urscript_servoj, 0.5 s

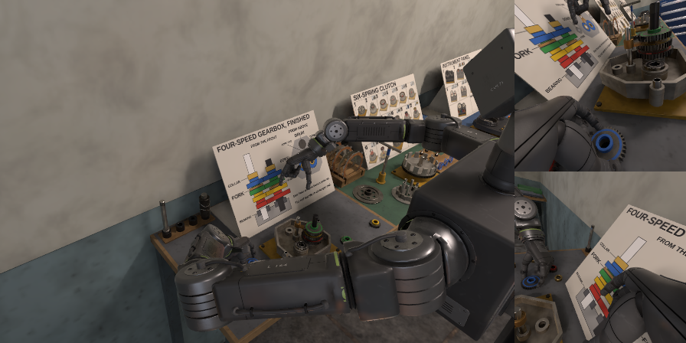R joints 71 40 -80 87 97 -47 6, 557 -68 152, -27 33 -91, 77 63 0, 48, tips 13 -2 105, 13 81 105, 6 36 62, -9 34 55, -18 33 50. L joints 66 47 -99 81 126 -37 -38, 491 149 12, -33 -26 -91, -62 78 0, 28, tips 13 -11 105, 13 -65 105, 5 -37 59, -8 -34 53, -18 -33 47. Torso joints 810. Base. Camera -58 611 825, 62 -54 -57, -64 -77 3
servoj([1.2358, 0.6974, -1.3947, 1.5179, 1.6846, -0.8255, 0.1112]) # right
rq_move(104) # right
set_thumb([0.013, -0.002, 0.105]) # right
set_index([0.013, 0.081, 0.105]) # right
set_middle([0.006, 0.036, 0.062]) # right
set_ring([-0.009, 0.034, 0.055]) # right
set_little([-0.018, 0.033, 0.050]) # right
servoj([1.1544, 0.8179, -1.7292, 1.4139, 2.1974, -0.6495, -0.6624]) # left
rq_move(168) # left
set_thumb([0.013, -0.011, 0.105]) # left
set_index([0.013, -0.065, 0.105]) # left
set_middle([0.005, -0.037, 0.059]) # left
set_ring([-0.008, -0.034, 0.053]) # left
set_little([-0.018, -0.033, 0.047]) # left
set_torso([0.810])
set_base([0.000, 0.000, 0.0000])

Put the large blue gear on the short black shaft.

servoj([1.2364, 0.6989, -1.3946, 1.5202, 1.6842, -0.8255, 0.1125]) # right
rq_move(103) # right
set_middle([0.006, 0.037, 0.061]) # right
servoj([1.3208, 0.8490, -1.8341, 1.5983, 2.1288, -0.5969, -0.4534]) # left
rq_move(215) # left
set_thumb([0.014, -0.028, 0.102]) # left
set_index([0.014, -0.049, 0.103]) # left
set_middle([0.005, -0.037, 0.055]) # left
set_ring([-0.008, -0.034, 0.050]) # left
set_little([-0.018, -0.033, 0.044]) # left
set_base([0.000, 0.000, 0.0003])
